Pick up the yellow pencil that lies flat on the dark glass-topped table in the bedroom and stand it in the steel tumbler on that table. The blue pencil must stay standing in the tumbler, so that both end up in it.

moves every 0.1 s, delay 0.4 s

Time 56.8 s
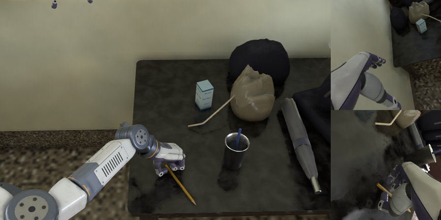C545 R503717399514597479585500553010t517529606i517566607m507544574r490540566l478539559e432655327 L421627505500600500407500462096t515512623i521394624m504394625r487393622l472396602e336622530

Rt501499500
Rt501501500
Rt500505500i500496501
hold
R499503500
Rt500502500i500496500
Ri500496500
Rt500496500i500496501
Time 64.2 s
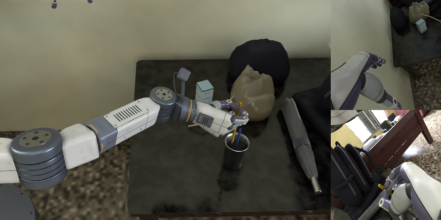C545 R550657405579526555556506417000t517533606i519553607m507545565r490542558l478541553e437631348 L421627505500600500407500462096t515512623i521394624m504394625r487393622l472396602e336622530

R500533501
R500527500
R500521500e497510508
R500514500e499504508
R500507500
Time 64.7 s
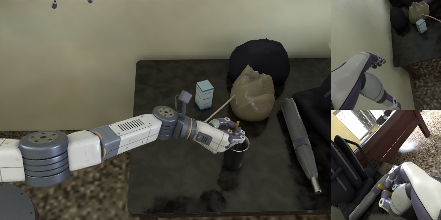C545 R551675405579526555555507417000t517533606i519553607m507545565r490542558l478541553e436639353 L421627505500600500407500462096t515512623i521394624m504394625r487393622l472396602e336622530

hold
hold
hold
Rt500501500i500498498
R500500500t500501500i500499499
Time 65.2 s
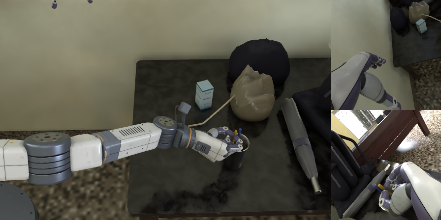C545 R551682405579526555555507417000t517533606i519553607m507545565r490542558l478541553e436642356 L421627505500600500407500462096t515512623i521394624m504394625r487393622l472396602e336622530

Rt500499500i500501500
Rt500496500i500503500
Rt500494500i500505500
Rt499490500i498515500m500499504r500500502l500500502
Rt500494500i498513500m500499505
Rt500498500m499500506r501497504l501498503
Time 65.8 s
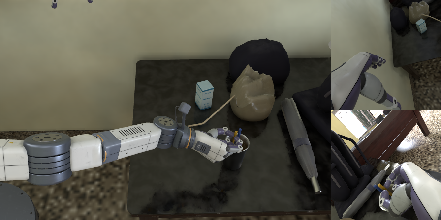C545 R551682405579526555555507417001t517533607i519554608m507545565r490542558l478541553e436642356 L421627505500600500407500462096t515512623i521394624m504394625r487393622l472396602e336622530

R499500500m499500505r500498504l501498503
R495498497l501499504
R490496494r500500502
R483492492m500500501r500500502
R477488492r500500502
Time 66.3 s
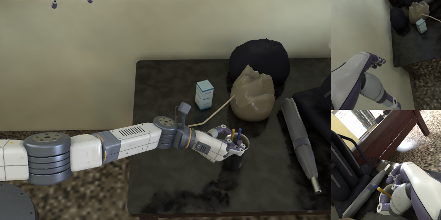C545 R550682405579526555555507417017t517524607i517569607m506544571r490540562l478539556e436642356 L421627505500600500407500462096t515512623i521394624m504394625r487393622l472396602e336622530

R470482493
R466478495
R466476499
R470477502e496478480
R475481504e496481486
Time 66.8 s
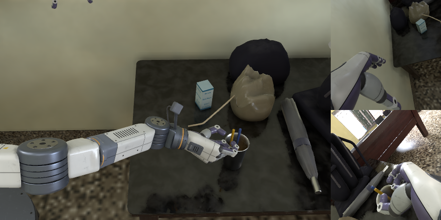C545 R542678402579526555555507417016t517525607i517569607m506544574r490540565l479539559e437633342 L421627505500600500407500462096t515512623i521394624m504394625r487393622l472396602e336623530

R482485504
R490491503
hold
hold
hold
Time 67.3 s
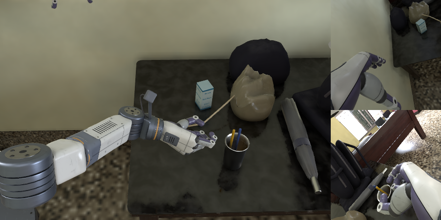C545 R526666402579526555555507417016t517525607i517569607m506544574r490540566l479539559e435623333 L421627505500600500407500462096t515512623i521394624m504394625r487393622l472396602e336622530

hold
hold
hold
hold
hold
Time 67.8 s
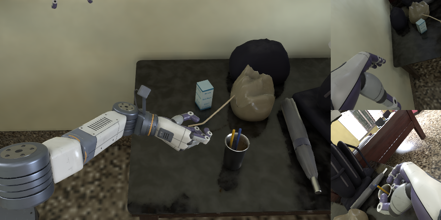C545 R525665402579526555555507417016t517525607i517569607m506544574r490540566l479539559e435623332 L421627505500600500407500462096t515512623i521394624m504394625r487393622l472396602e336622530

hold
hold
hold
hold
hold
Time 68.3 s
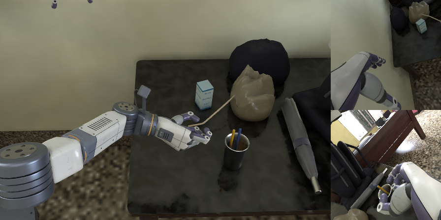C545 R525665402579526555555507417016t517525607i517569607m506544574r490540566l479539559e435623332 L421627505500600500407500462096t515512623i521394624m504394625r487393622l472396602e336622530

done
